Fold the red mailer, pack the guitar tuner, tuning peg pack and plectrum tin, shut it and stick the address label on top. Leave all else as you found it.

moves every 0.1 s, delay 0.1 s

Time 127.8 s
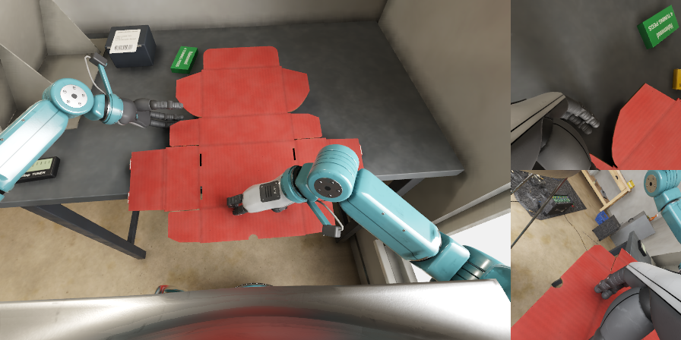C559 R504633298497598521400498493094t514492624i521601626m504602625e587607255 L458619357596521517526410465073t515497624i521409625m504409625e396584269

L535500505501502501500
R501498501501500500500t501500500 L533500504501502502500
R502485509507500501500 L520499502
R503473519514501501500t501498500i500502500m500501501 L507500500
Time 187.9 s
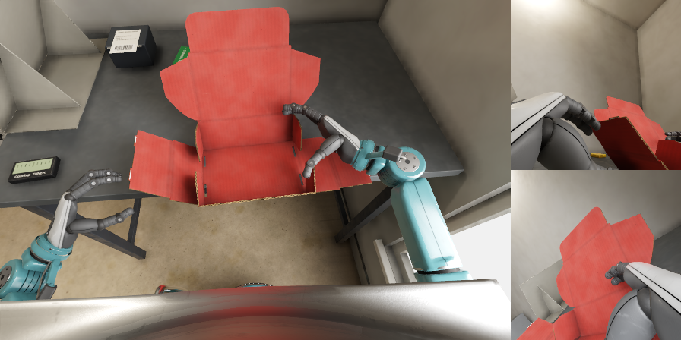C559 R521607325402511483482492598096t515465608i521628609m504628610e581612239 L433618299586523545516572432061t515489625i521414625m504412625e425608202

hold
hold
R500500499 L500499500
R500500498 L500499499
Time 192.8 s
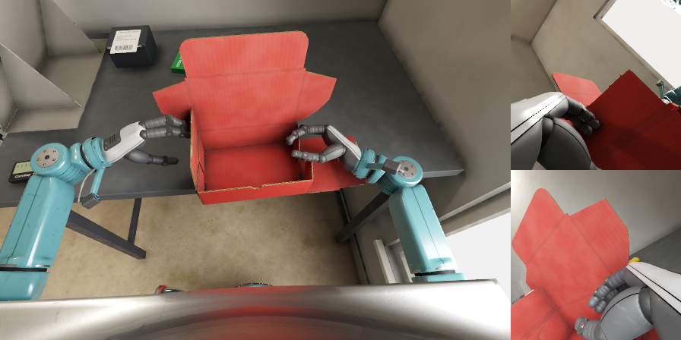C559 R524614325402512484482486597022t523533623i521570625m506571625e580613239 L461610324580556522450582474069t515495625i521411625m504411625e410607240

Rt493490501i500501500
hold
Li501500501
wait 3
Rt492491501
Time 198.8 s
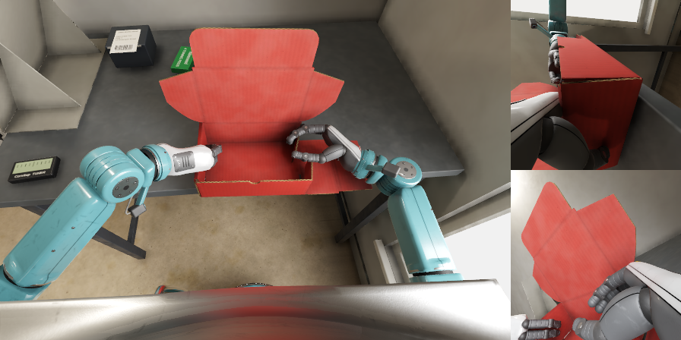C559 R524614325402512484482481597024t524532624i521571625m506572625e579613239 L470622328494570572400501491005t516460622i521440624m504439624e404604242

Lt501491497i500507498m500505499
L500500501
Lt500492497i500506498m500504499
Lt500497499i500502499m500501499
Lt500501500i500499500m500499500
Lt500501500i500498500m500498500
R498513496 L500500501
R498508496
R498501496 Lm500501499
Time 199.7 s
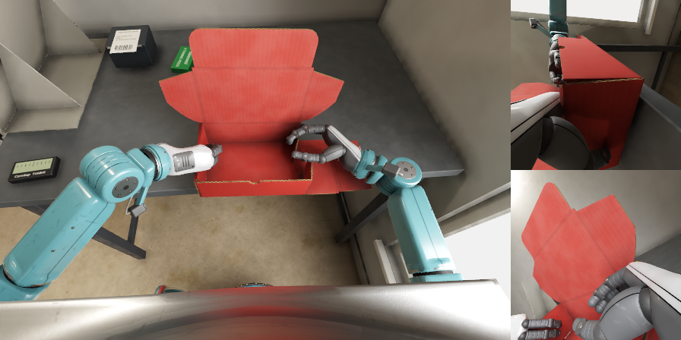C559 R524614325402512484482481597025t524532624i521571625m506572625e579613238 L470622328494570572400500491010t516462622i522437625m504436625e404604242

R498495496 Li499502499
R499490497 Li499503499
R499491499
Rt499498500i500501501 L500501500t499505502i500498501m500499501
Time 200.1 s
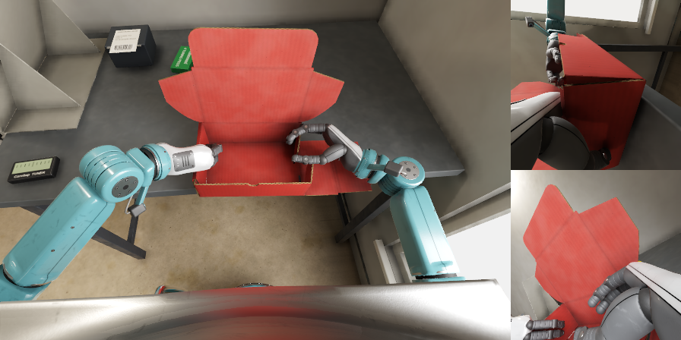C559 R524611323402512484482483597033t516523625i521571625m504572625e579613237 L470622328494570572400500491011t516463622i521437624m504436624e404604242

L500509500t500497500i500502500m500501500
L500517500t501489497i500507498m500503499
L500518499t501485495
L501516499t502488496
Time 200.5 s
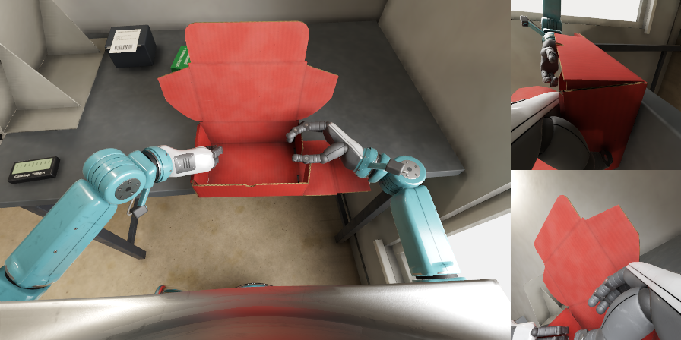C559 R524610324402511485483483597035t515522625i521572626m504572625e579613237 L470626329494569572400501491009t514463623i521439624m504438624e405604240

L500515499t504489495i500505498m500503499
L499516499t504488495i500507498
Lt504485494i499508497m500504499
Lt505484494i499509497
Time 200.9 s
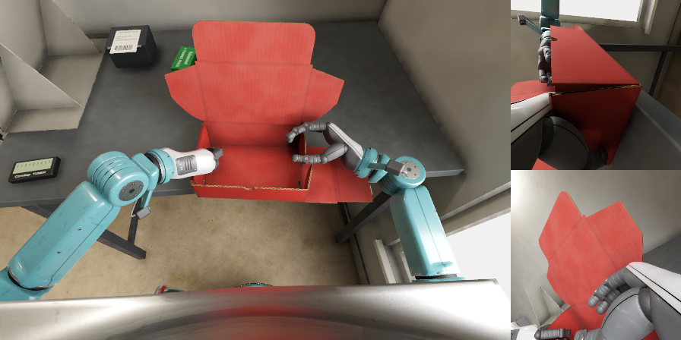C559 R524611324402511485483483597035t515522625i521572626m504572625e579613237 L471627329494570571400501490005t512460621i521441623m504439623e405604241

Lm500505499
Lt504488496i500507498m500504499
Lt502496499i500502500m500501500
Lt500501500i500499500m500499500
Li500498500m500498500
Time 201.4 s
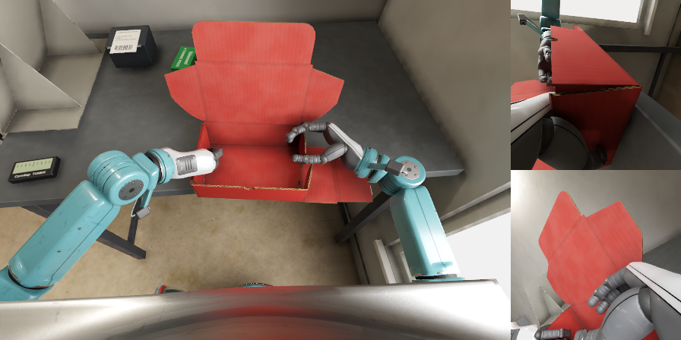C559 R524610324402511485483483597035t515522625i521572626m504572625e579613237 L471627329494571570400501490006t511461622i520441624m504439624e405604241

Lt501501500
hold
hold
L498513501m500501500
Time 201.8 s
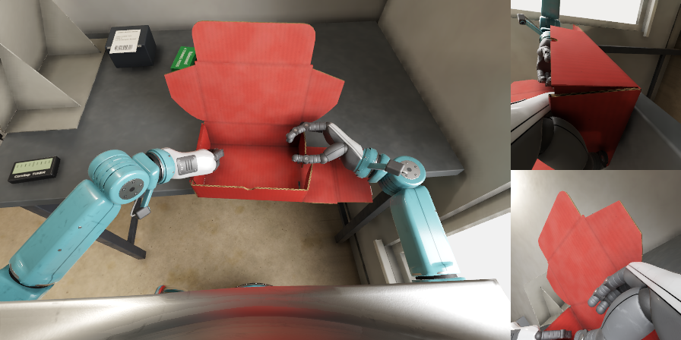C559 R524610324402511485483483597035t515522625i521572626m504572625e579613237 L471627329494572569400501490010t511463622i520439624m504437624e405604242

L498514501t501499499
Lt501498499
L498512501t501499499i500499500m500499500
L498503501i500501500
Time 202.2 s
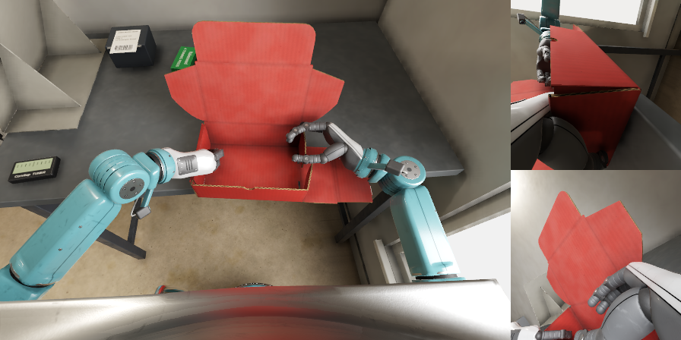C559 R524610324402511485483483597035t515522625i521572626m504572625e579613237 L471627329494572569400501490009t511463622i520439624m504438624e405604242

L498493501e500501495
L498491501
Lm500501500
Li500502499
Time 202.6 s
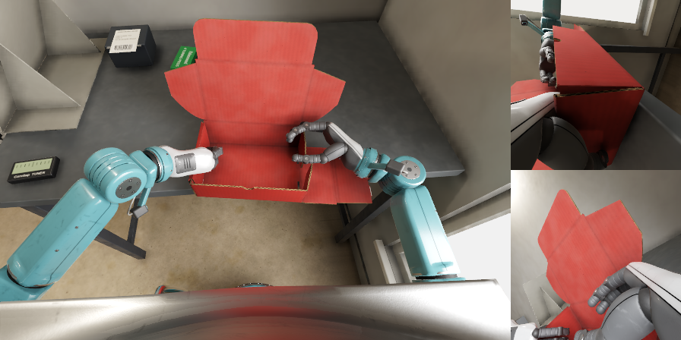C559 R524610324402511485483483597035t515522625i521572626m504572625e579613237 L470625328494570571400500491010t512463621i520440624m504437624e405604241

hold
Rt500498500i500501500m500502501 L500499500501501500500t500499500i500503499
R501499496498504500500t500494500i500506500m500506501 L501498501501504500500
R503498492497508500500t500499500i500501500m500501501 L502498501500508500500t500498500i500503499
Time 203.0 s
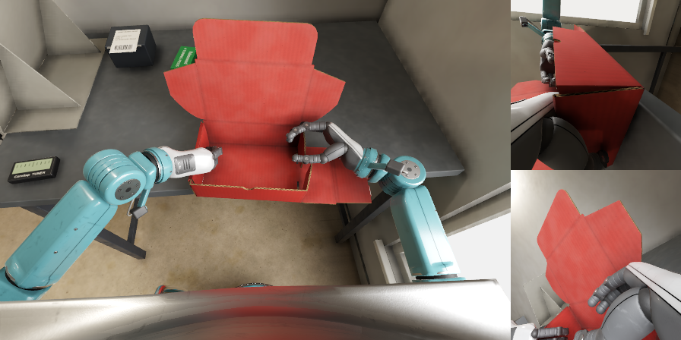C559 R524610323402511486485484598038t515520625i521573626m504574626e579613235 L471624328495569572400500493009t512463622i520441623m504438624e404604241

R504496490497510500500t500494500i500506500m500505500 L502498501500510500500m500501500
R503497490497510500500t500491500i500508500m500508500 L502498502500510500500t500497500
R501503492498508500500 L501499501500507500500i500503500
R500509494499505500500t500501500i500499500m500500499e499498486 Lt503505502i501494502m500500501
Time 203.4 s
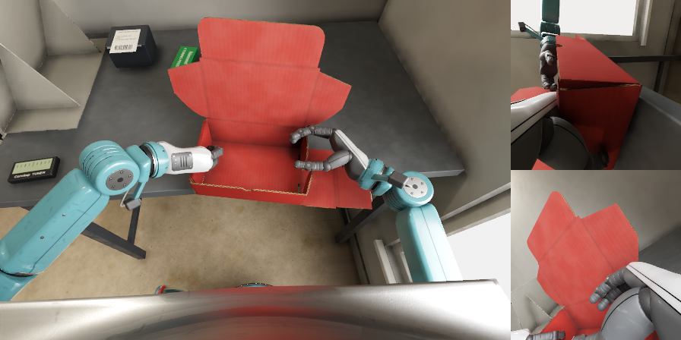C559 R525610320401511500498488599055t515512625i521582626m504582626e578613225 L472624329504569572400500506008t512463622i520441623m504438624e399600246

R498511497500503500500t500502500i500498500m500498500e502498493 L500500500t503506502i501493502m500502501
R497511499501501500500t500504500i500499500e502499498 L501499500m500503501
R495511500502500500500t499503500i500497499m500496500e498501500 Lm500504501
R494512499t498506499i500494499m500497499 L500499500m500505500
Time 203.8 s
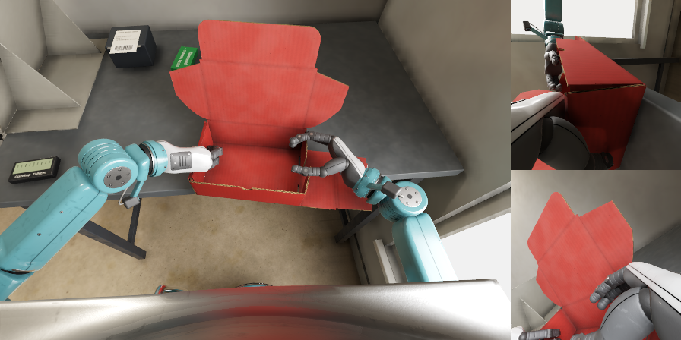C559 R524613320401510502501486599047t519518625i521579626m505579626e578613224 L472623329505569572400500506016t515469624i521435625m504441625e399600246

R495511498501500500500t497512498i500489499m499495499 L500499500t500501500m500505500
R498509498500500500500t496512497i500489498m499494499 L500498501t501491498i500505499m500503498
R499508499t495504499i500495499m498495500 L500498501t502481494i499511497m501506497
Rt495496501i500501500m498498500 L499498501t503473489i499517494m501508494
